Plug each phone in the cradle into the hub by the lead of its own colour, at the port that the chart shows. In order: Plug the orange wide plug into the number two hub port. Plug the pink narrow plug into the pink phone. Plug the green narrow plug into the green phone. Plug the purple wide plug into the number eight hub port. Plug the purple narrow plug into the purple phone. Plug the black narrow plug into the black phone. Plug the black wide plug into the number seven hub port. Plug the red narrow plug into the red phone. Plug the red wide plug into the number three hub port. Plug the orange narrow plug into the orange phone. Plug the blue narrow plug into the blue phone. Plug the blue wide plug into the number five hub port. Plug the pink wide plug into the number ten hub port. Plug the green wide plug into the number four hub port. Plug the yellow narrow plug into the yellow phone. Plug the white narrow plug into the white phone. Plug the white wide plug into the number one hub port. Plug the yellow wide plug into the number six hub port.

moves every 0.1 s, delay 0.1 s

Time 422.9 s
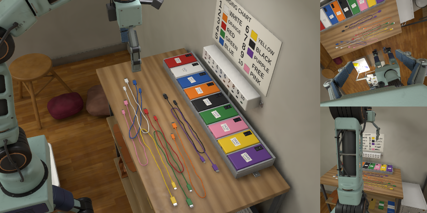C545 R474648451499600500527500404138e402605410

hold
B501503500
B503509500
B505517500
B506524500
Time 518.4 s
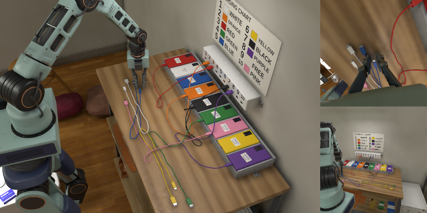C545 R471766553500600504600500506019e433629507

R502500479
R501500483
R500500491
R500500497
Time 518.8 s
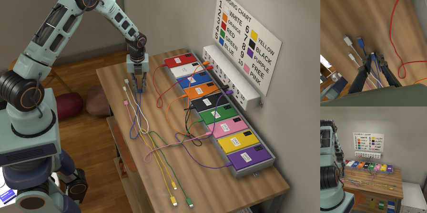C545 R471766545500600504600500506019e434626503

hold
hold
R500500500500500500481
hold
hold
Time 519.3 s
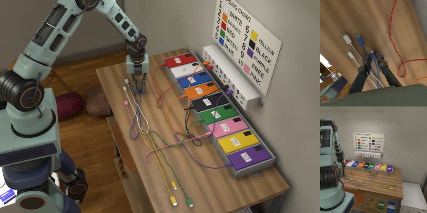C545 R471766544500600504600500506017e434626503

hold
hold
hold
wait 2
R500488500500501500500
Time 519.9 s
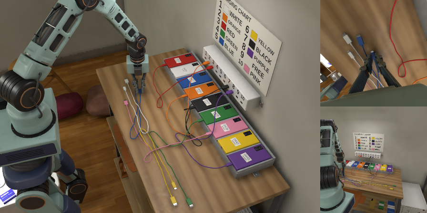C545 R471766544500600504600500506011e434626503

R502474500500504500500
R510462501500513500500e486482493
R520457503500523501500e486484494
R532458505501533501500
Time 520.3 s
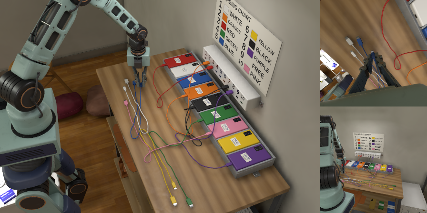C545 R474754544501600504600500492011e431620500

R542464506501540500500
R547475506501542500500
R548487506501542499500
R541512504501540499500
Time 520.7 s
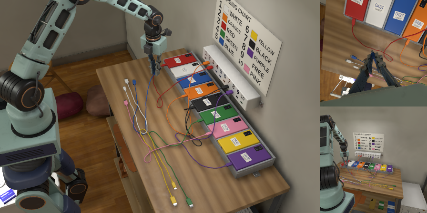C545 R489741546502600504583501444011e430620501

R531534502501536498500
R523541497501527498500
R517534493501517498500
R514521488501509499500
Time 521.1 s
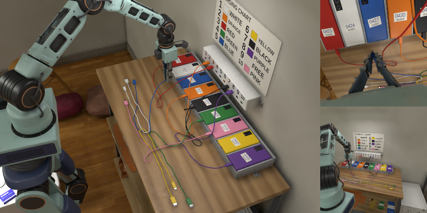C545 R505753547505600503540500409011e437633508

R512509488
R507502492
hold
hold
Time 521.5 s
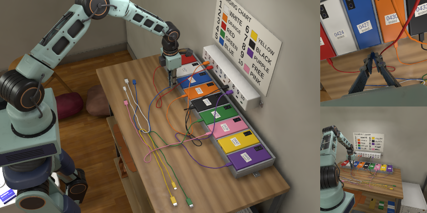C545 R509757543505600503536501407011e441637507

hold
R505501502
R509501504
R510501504
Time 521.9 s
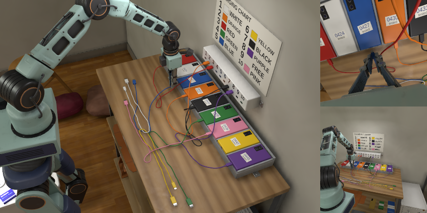C545 R510757543506600503536501407011e441638507

R508500503500499499500
R507500503
R507500503500500499500
R508500503
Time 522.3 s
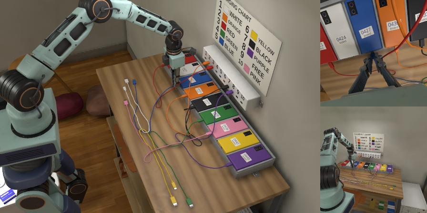C545 R513757544506600503537500407011e443641507

R509500503
R508500503
R504500502
R501500500
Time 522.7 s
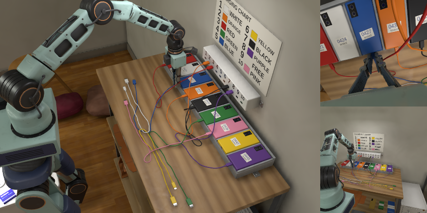C545 R514757545505600502536500407011e444643507

R497500499
R496500499
R497500499
hold
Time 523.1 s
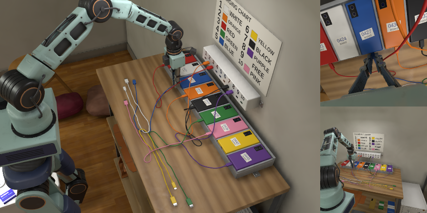C545 R513757544507600503536500407011e443641507

hold
R498500500500500501510
R498500500500500501508
hold
hold
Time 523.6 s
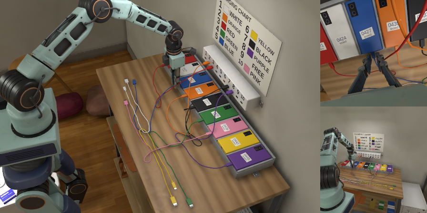C545 R513757544506600503536501407019e443641507

R500494500
R500484499e494492500
R500472499500496500505
R499462500500491499500
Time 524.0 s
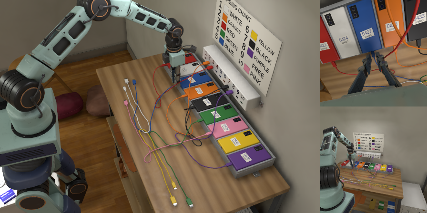C545 R513752544506600503537501407019e442639507

R496454501500484499500
R489450505500478499500
R477462512500473499500
R462490521501469500500
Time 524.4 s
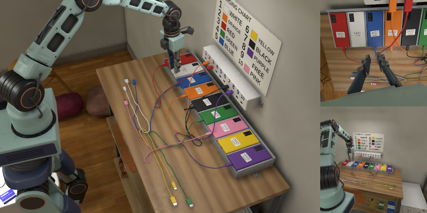C545 R510732546507600506561500421024e437627502

R454512527501467500500
R452523528501466499500
R452526527501466499500
R452527526502467500500
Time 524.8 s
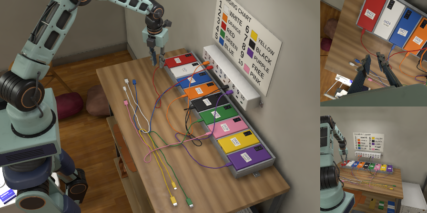C545 R490737557504599511592500460024e431621501

R456526525502471500500
R460524523501477500500
R464521520501482501500e495508512
R471518517501486501500
